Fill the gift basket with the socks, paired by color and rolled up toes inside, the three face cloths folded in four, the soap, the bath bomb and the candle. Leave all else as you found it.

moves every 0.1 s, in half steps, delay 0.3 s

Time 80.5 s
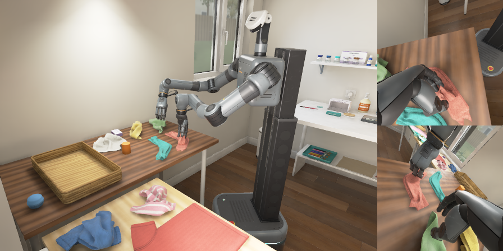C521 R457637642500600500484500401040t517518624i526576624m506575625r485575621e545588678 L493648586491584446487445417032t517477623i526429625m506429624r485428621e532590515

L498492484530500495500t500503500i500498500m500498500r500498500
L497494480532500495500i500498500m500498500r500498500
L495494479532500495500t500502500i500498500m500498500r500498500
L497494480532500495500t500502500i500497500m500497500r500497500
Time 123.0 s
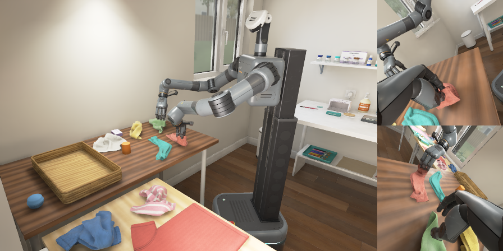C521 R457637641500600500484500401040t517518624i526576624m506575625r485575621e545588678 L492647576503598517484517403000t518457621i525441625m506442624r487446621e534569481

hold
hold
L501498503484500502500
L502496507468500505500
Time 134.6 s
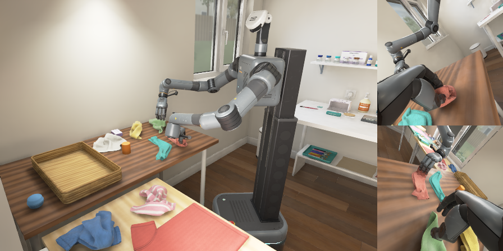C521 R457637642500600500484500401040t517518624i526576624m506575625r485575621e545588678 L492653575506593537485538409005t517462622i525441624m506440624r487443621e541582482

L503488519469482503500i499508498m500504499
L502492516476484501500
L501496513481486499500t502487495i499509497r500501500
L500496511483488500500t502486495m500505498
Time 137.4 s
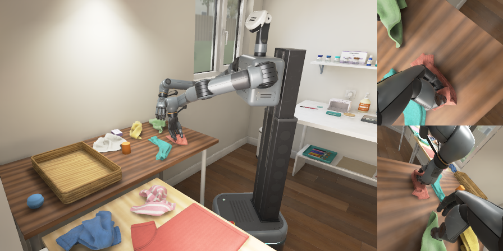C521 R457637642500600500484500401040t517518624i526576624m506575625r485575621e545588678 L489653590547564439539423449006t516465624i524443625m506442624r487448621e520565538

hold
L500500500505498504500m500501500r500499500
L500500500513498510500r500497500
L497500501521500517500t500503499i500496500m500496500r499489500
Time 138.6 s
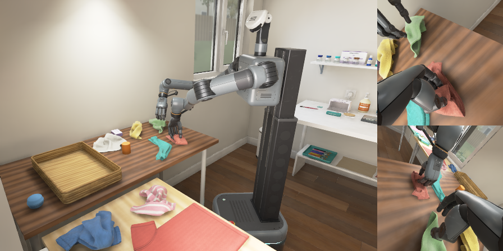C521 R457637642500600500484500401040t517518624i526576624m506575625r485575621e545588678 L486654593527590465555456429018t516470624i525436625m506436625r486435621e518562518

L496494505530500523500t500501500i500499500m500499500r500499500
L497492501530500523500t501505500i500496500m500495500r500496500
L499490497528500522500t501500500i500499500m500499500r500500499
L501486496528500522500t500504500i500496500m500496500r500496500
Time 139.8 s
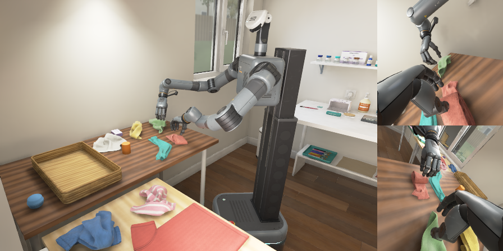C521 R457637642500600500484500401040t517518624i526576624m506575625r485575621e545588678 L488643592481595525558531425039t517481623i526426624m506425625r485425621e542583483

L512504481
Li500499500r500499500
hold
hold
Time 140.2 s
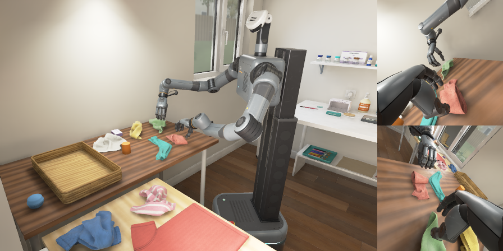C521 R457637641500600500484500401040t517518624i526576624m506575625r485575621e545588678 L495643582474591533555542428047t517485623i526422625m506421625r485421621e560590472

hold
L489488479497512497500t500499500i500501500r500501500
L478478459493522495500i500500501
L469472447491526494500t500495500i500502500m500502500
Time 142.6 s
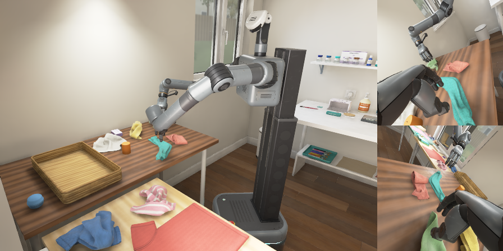C521 R457637642500600500484500401040t517518624i526576624m506575625r485575621e545588678 L465633543500598517501517402040t517482624i526425625m506425625r485424621e528542481

Re497526507 L500534500e500536500
Re496524505 L500534500e500534500
R500500500e496522505 L500530500e500530500
Re497516503 L500522500e500524500
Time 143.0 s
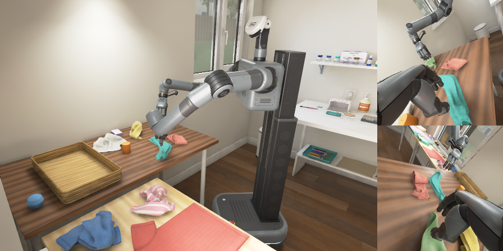C521 R457637641500600500484500401040t517518624i526576624m506575625r485575621e545592680 L465639543500598517501517402040t517482624i526425625m506425625r485424621e528547481

R500502500e497512501 L500514500e500514500
hold
hold
hold
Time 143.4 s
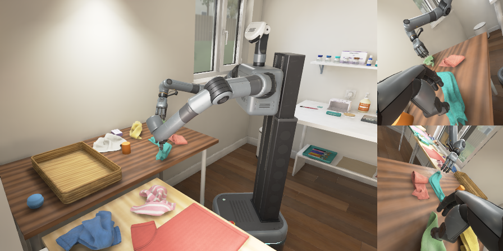C521 R457637641500600500483500401040t517518624i526576624m506575625r485575621e544597681 L465645543500598517501517402040t517482624i526425625m506425625r485424621e528554481

hold
L498510488496510500500i500501500r500502500
L496520477491520501500t500495500i500503500m500502500
L498524473489524500500t500498500i500502500r500502500
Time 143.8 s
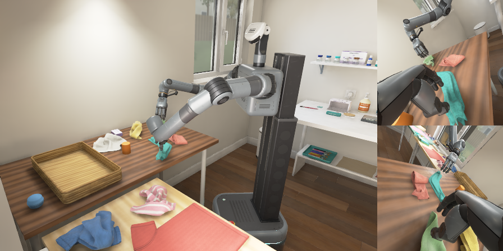C521 R457637642500600500484500401040t517518624i526576624m506575625r485575621e544598681 L465646543500598517501517402040t517482624i526425625m506425625r485424621e528554481

L497522475489522500500t500495499i500503499
L498520484491514501500t500501500i500500499
L498520493t500501500i500499500
L500518496i500499501
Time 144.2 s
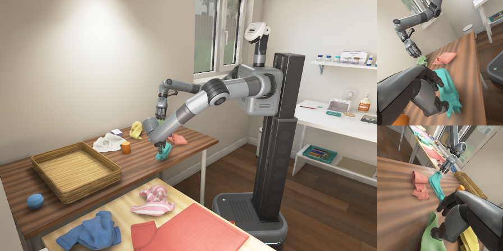C521 R457637642500600500483500401040t517518624i526576624m506575625r485575621e544598681 L464649538501599511488512401036t517479624i526427625m506426625r485426621e526556485

L501516498
hold
L500502500
hold
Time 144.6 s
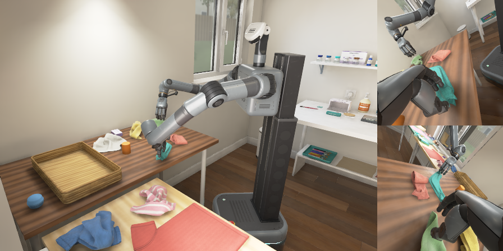C521 R457637642500600500483500401040t517518624i526576624m506575625r485575621e544598681 L464654536502600508484509402036t517479623i526427625m506427625r485426621e525559487

hold
L500506500
L500518500
L500522500
L500516500
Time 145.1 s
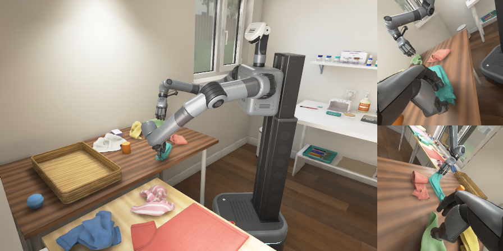C521 R457637642500600500483500401040t517518624i526576624m506575625r485575621e544598681 L464655536501600508484509402036t517479623i526427625m506427625r485426621e524560488

L499508502
L500506500
L500506500
L500506500
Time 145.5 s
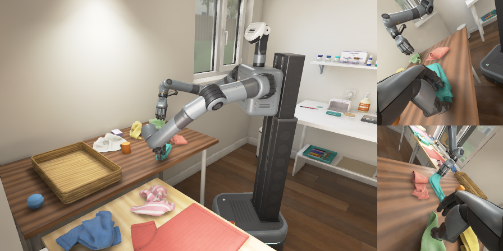C521 R457637642500600500484500401040t517518624i526576624m506575625r485575621e544598681 L464658537502600509484509402036t517479623i526427625m506427625r485426621e524563489

L502506501
hold
R500500500
L500506500
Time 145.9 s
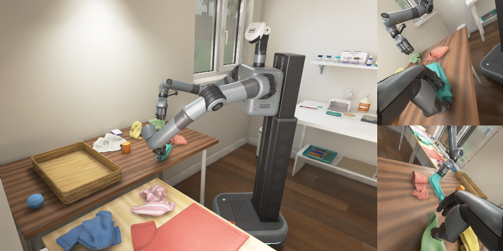C521 R457637642500600500484500401040t517518624i526576624m506575625r485575621e544598681 L464659537501600508484509402036t517479623i526427625m506427625r485426621e524564489

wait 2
L502506501503500499500t499498501i500502500m500502500r500502500
L504506501505500498500t500494499i500505499r501507500
L504508501507500498500t501486497i499508498m500504499
L503508503t502480495i499511497m500506498r501506500
L502506505504500500500
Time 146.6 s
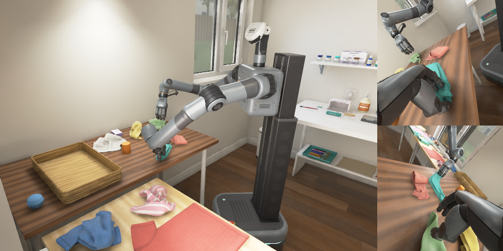C521 R457637642500600500484500401040t517518624i526576624m506575625r485575621e544598681 L464659537502600509484509402035t517480624i526428625m506428625r485428621e524564489

L502502505504500500500t501490498i500506499m500504499r500503500
L501500503504500500500i500504500m500503500r500503500
L501500503504500500500t500497500i500504500m500503500r500503500
L500502504t500496499i500504499m500504500r500503500
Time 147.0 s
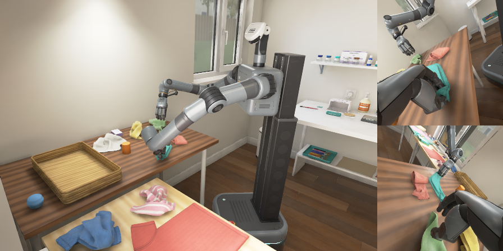C521 R457637642500600500483500401040t517518624i526576624m506575625r485575621e544598681 L464660538502599512484512402011t518463620i525438622m506433623r486434621e524565489

L500502504503500499500t500496499i500505499m500504500r500503500
L500500504504500500500t500495499r500503500
L501500503504500500500i500505499m500503500r500503500
Lt500494499i500505499m500503500r500503500
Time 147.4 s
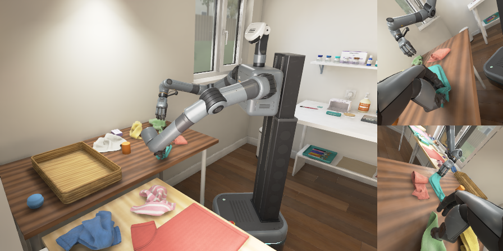C521 R457637642500600500483500401040t517518624i526576624m506575625r485575621e544598681 L464660539502599515484515402002t518459620i525442622m506437623r486438621e525567489

Lt500494498i500506499m500503500r500503500
L499502502t501493498
Lt501495499r500502500
Lt500498500i500504499r500502500
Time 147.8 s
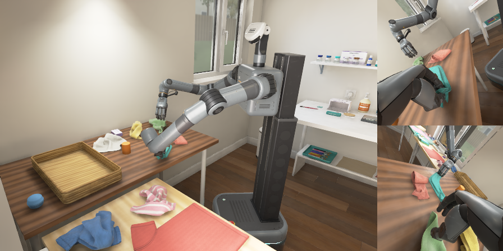C521 R457637642500600500483500401040t517518624i526576624m506575625r485575621e544598681 L465659539503598517484518403001t518458620i524442623m506440623r486442621e525567489

Lt500496499i500505499m500503500
L499502502504500500500t501491497i499508498m500504499r500502500
L498500506503500499500i499508497
L499490508488500502500t501490496i499509497m500504499r500502500
L500480511473500504500t501489496m500504499
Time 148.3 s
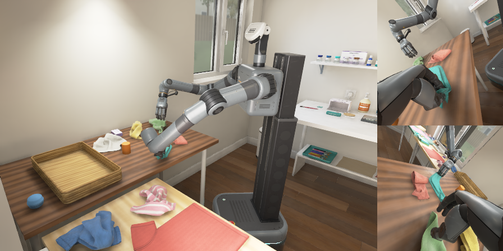C521 R457637642500600500484500401040t517518624i526576624m506575625r485575621e544598681 L465659539503598518484518403000t517459621i524443624m506441624r487445621e525568489

L502472512466500504500
L504470517464500505500m500504499
L505470521463500507500i499509497r500501500e489442523
L506472524464500505500t502489496e488452530
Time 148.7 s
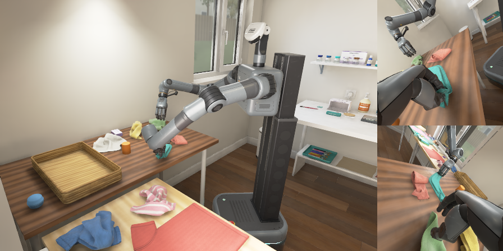C521 R457637641500600500484500401040t517518624i526576624m506575625r485575621e544598681 L464658540502600509484510402000t517458621i524444624m506443624r487447621e524563489

L504476527466500504500t502488496i499510497e486458540
L506480533468500505500e485462548
L509488538468500505500i499510496m500504498r500501500e485472554
L507494542468500505500t502487495e486478563
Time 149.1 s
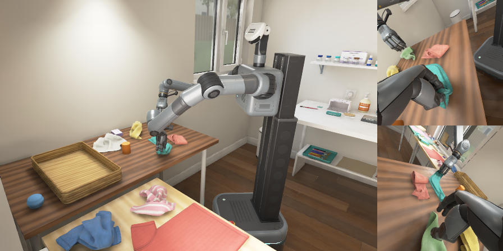C521 R457637642500600500484500401040t517518624i526576624m506575625r485575621e544598681 L465651544497598482484482403000t517459621i524444624m506444624r487448621e521550494

L507504543468500505500m500505498r500501500e485490571
L507510542470500505500e487498572
L506514539470500505500e489508571
L506520535472500506500e493516566
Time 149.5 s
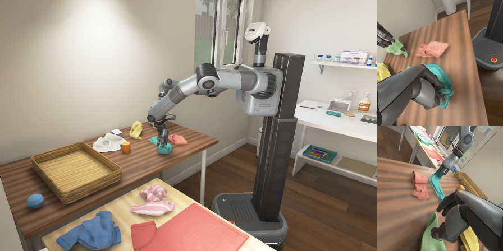C521 R457637642500600500483500401040t517518624i526576624m506575625r485575621e544598681 L466648550494591459485459410000t517459622i524444625m506444624r487448621e518543506

L506524528473500504500i499510496e495528562
L505522521477500504500e497530552
L504514512487500501500
hold
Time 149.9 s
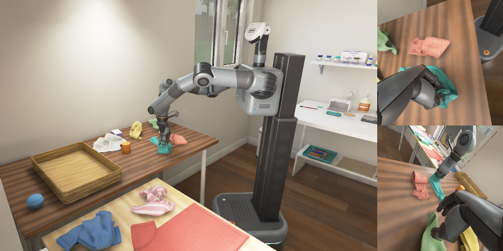C521 R457637642500600500483500401040t517518624i526576624m506575625r485575621e544598681 L467651558490579440487439422000t517459622i524444624m506444624r487449621e516545521

hold
hold
hold
L501502503513502499500t502488495m500504498
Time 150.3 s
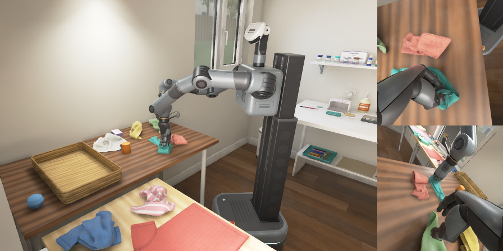C521 R457637642500600500483500401040t517518624i526576624m506575625r485575621e544598681 L468654561490572431488430429000t517459622i524444624m506444624r487449621e515549529

L502506505529502498500t501494498i500505498m500501500r500497500e497512441
L501506503536500497500t500505501i500497500m500495501r499492500
L498504499536500495500t500507502i500496501m500496501
L499502502537500493500t500514501i501490500m500491500r499492499
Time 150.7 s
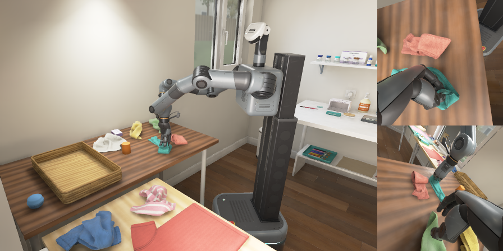C521 R457637642500600500483500401040t517518624i526576624m506575625r485575621e544598681 L468654561489574434487433427000t517459622i524444624m506444624r487449621e515549527

L500502504537500493500t500507501i500496500m500498500r500496500
L499502502536500495500t500508500i501493500m500494500r499492500
L500500500536500495500t500502500i500498500m500498500r500496500
L500498500537500493500t500504500i500495500m500495500r499494500
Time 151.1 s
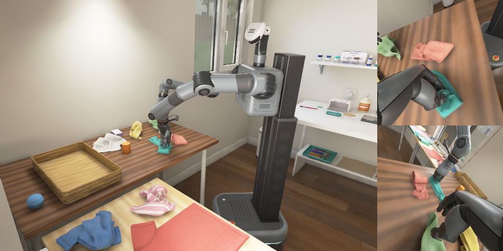C521 R457637642500600500484500401040t517518624i526576624m506575625r485575621e544598681 L468656563493591460485459410014t517468623i525438625m506437624r486440621e517556508

L499496502537500493500
L500496504532500495500
L503498510527500496500
L503498514523500496500
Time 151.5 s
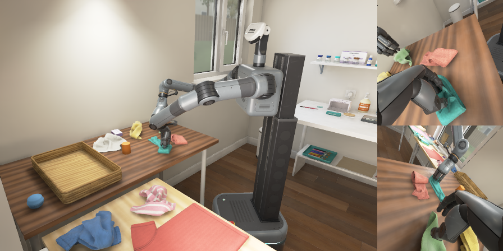C521 R457637641500600500484500401040t517518624i526576624m506575625r485575621e544598681 L468656564497598482484482403021t517472623i525434625m506434625r486434621e519562499

L501498513520500497500
L501494513516500498500
L504490512514500497500t500501500i500499500m500499500r500499500
L505484510512500498500
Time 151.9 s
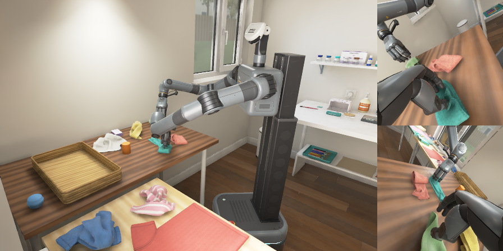C521 R457637642500600500484500401040t517518624i526576624m506575625r485575621e544598681 L469655567500600504484504401026t517474624i525432625m506432625r486432621e523570494

L502480507512502498500t500503500i500498500m500498500r500498500
L499472497514502497500t500504500i500497500m500497500r500497500
L498468488514500497500
L499478491509500499500r500498500
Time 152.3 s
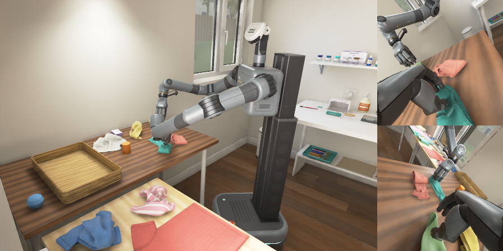C521 R457637642500600500484500401040t517518624i526576624m506575625r485575621e544598681 L469653570502599516484516403027t517475623i526431625m506431625r485431621e524574492

L501492496504500500500
hold
hold
L498496484m500499500
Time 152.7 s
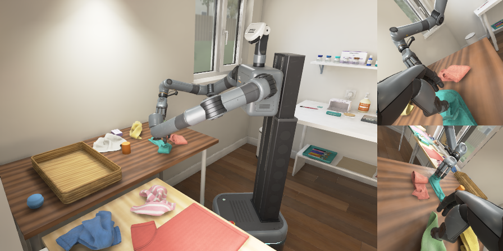C521 R457637641500600500484500401040t517518624i526576624m506575625r485575621e544598681 L469647569503597524483524404033t517478623i526428625m506428625r485428621e526574489

L496492466t500501500i500499500r500499500
L496490460501498498500
L496492460t500502500i500499500m500499500r500499500
L495498459503500499500i500499500r500499500
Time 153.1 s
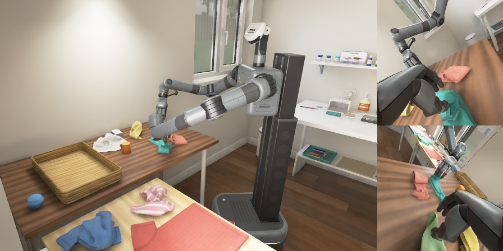C521 R457637642500600500483500401040t517518624i526576624m506575625r485575621e544598681 L469647568504597524483525404034t517478623i526428625m506428625r485428621e526574489

L494504461504500500500i500499500m500498500r500499500
L495508459507500498500i500499500m500499500r500499500
L493510458t500502500i500498500m500498500r500498500
L494520461
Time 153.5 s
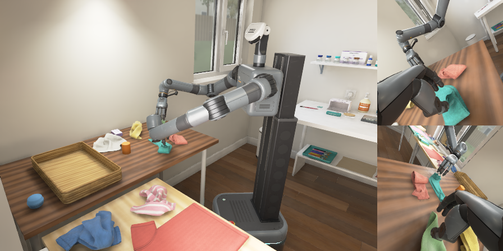C521 R457637642500600500484500401040t517518624i526576624m506575625r485575621e544598681 L468646558504596526484526405037t517480623i526427625m506427625r485426621e529574484

L494530467t500503500i500498500m500498500r500498500
L498536482497500501500i500498500
L500532500496500500500t500502500i500498500m500498500r500498500
L501526513t500502500i500498500m500498500r500498500
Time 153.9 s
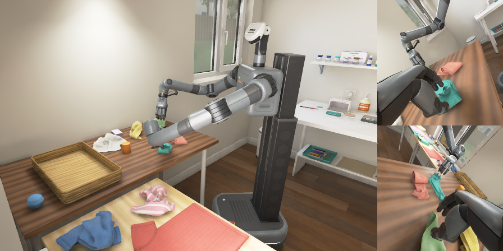C521 R457637641500600500484500401040t517518624i526576624m506575625r485575621e544598681 L467648550505596529485529406040t516481623i526425625m506425625r485425621e530576483

L505518521t500502500i500498500m500498500r500497500
L504512523493500502500t500502500i500498500m500498500
L504506523488500504500t500502500i500498500m500498500r500498500
L504504523481500503500t500503500i500497500m500498500r500498500
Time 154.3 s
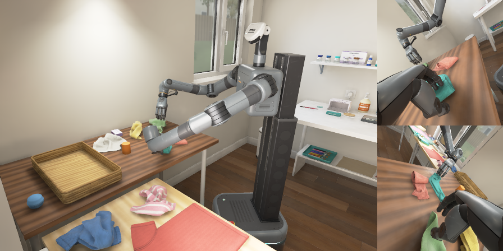C521 R457637641500600500484500401040t517518624i526576624m506575625r485575621e544598681 L466655550505596527484528405044t516484623i526423625m506423625r485423621e530579486

L503502519480500503500i500498500m500498500
L502502512488500502500
hold
hold
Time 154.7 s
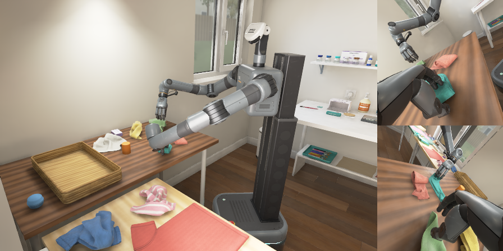C521 R457637642500600500484500401040t517518624i526576624m506575625r485575621e544598681 L467657554503598519484519403049t516486623i527421625m506420625r484420621e528577487

hold
hold
hold
hold
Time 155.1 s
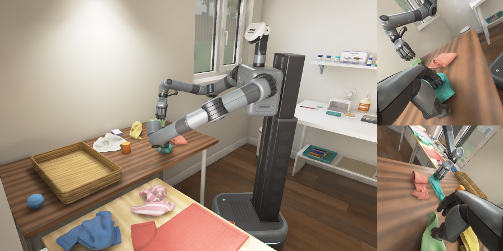C521 R457637641500600500483500401040t517518624i526576624m506575625r485575621e544598681 L467658555502599514484514402051t516487623i527420625m506419625r484419621e527576488

L504500501497500501500t501498500i500501500m500502500r500501500
L505500504t501497500m500501500r501506500
L502500505500500500500t501491499i500505499m500503499
L500500506503500499500t500495500i500505500m500505500r500504500
L502500507504500500500t500496500i500505500m500505500r500504500
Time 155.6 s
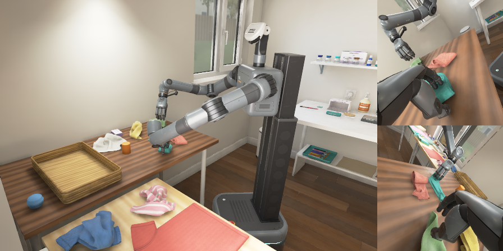C521 R457637642500600500484500401040t517518624i526576624m506575625r485575621e544598681 L468658555502599513484513402050t517487623i527420625m506420625r484420621e527575488

L502500505504500500500t500497500i500504500m500505500r500505500
L502500505504500500500t500497500i500505500m500505500r500505500
L500500504507500498500t500497500m500505500r500505500
L500500504507500498500t500497500i500504500m500505500r500505500
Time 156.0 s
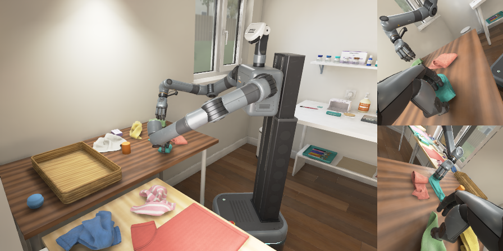C521 R457637642500600500484500401040t517518624i526576624m506575625r485575621e544598681 L468658557502599515484515402039t517481623i526425625m506425625r485426621e527576488

L500500504507500498500t500495500i500504500m500505500r500505500
L502500505509500499500t500497500i500504500m500505500r500505500
L502500505512500498500t500495500i500504500m500505500r500505500
L500500504512500498500i500504500m500505500
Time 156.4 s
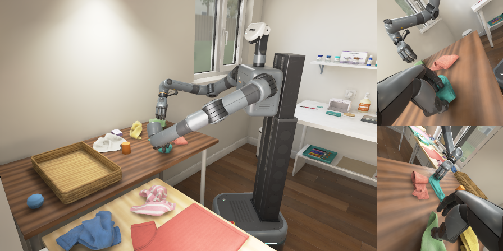C521 R457637642500600500484500401040t517518624i526576624m506575625r485575621e544598681 L468658558503598519484519403030t517477623i526430624m506431624r486433621e528578488

L500500504512500498500t500494500i500504500m500505500r500505500
L500502504513500499500t500496500i500504500m500505500
L499502502516500498500t500496500i500504500m500505500r500504500
L500502500516500498500t500496500i500505500
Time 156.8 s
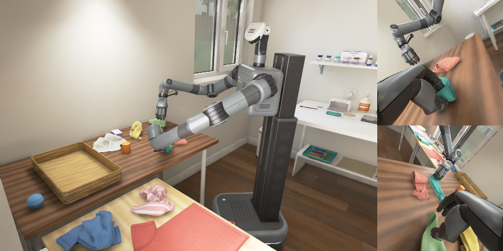C521 R457637642500600500484500401040t517518624i526576624m506575625r485575621e544598681 L468658559505596528484529405018t517472623i525436625m506438625r486439621e529582489

L502502501513500499500t499496500i500505500
L501500503509500499500t500496500
Lt500497499m500502499r500503500
Lt501490497i500506498m500505499r501506500
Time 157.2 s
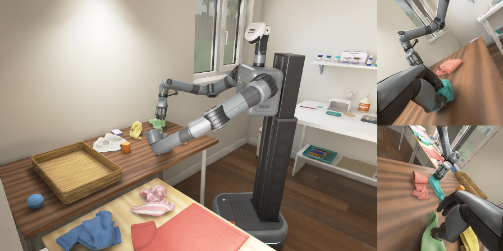C521 R457637642500600500484500401040t517518624i526576624m506575625r485575621e544598681 L468658560506592538485538409010t517468624i525440625m506442625r486443621e530585489

Lt502483495i499509497m500507498
Lt502483494i499509496
Lr500502500
Lt501488496i499508498
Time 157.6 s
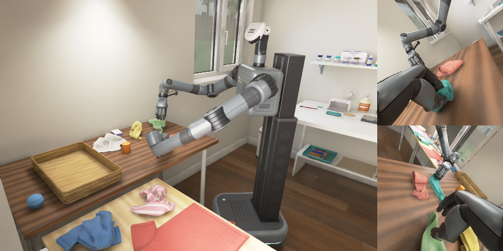C521 R457637642500600500484500401040t517518624i526576624m506575625r485575621e544598681 L468658560506591540485541410005t517465623i524443624m506444625r487447621e530587490

Li499507498
Lt501490497m500505498
Lt501492498i500505498m500504498r500501500
L501496503494500500500t501489497i499507498m500505498
L501484509480500501500t502483494i499510496m500507497
L501474513468500505500t502482493
L503470514464500505500i499511496
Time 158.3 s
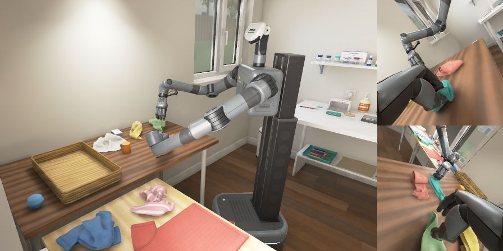C521 R457637642500600500483500401040t517518624i526576624m506575625r485575621e544598681 L469658560506591540485541410004t517464623i524443625m506445625r487449621e530587490

L503472514464500505500i499510496
L502476516464500505500
L504480517463500507500
L505484519463500507500
